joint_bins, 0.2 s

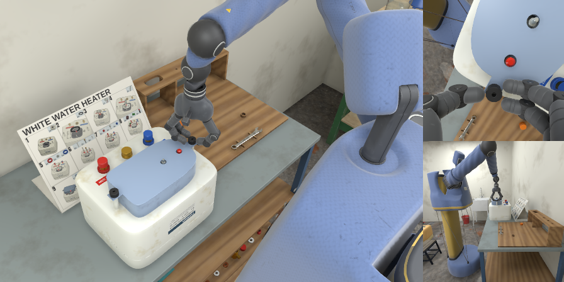R joints 116 28 -105 130 -73 16 163, 556 -53 264, 0 1 -100, 88 48 0, 25, tips 0 -24 159, 15 23 160, -15 23 160. Torso joints 706. Base. Camera -84 528 1113, 50 -52 -70, -67 -74 7

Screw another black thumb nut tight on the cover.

134 126 121 128 135 130 71 41 128 128 128 128 128 128 128 128 128 127 128 128 128
